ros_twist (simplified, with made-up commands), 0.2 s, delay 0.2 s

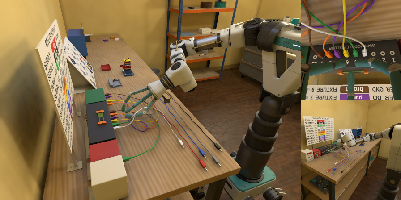R 716 -150 98, 80 -11 -59, 41 81 41, 20, tips 0 -17 200, 14 8 200, -14 8 200. Base. Camera 836 505 567, -28 -80 -53, -94 33 0

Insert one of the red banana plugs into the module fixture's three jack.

twist: {linear: {x: -0.081, y: -0.106, z: 0.018}, angular: {x: 0.05, y: 0.15, z: -0.65}}
gripper: {position: 0.020}
thumb: {thumb_x: 0.000, thumb_y: 0.000, thumb_z: 0.000}
index: {index_x: 0.000, index_y: 0.000, index_z: 0.000}
middle: {middle_x: 0.000, middle_y: 0.000, middle_z: 0.000}
cmd_vel: {linear: {x: 0.000, y: 0.000}, angular: {z: 0.00}}
